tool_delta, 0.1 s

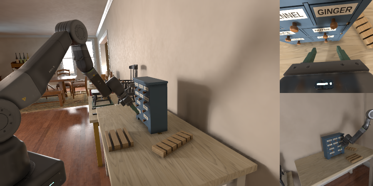R -44 323 953, 54 83 17, 32 -1 -95, 70. Base. Camera 1252, -1 21 98, 100 4 0

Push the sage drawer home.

R510500439499500500500 B500500500
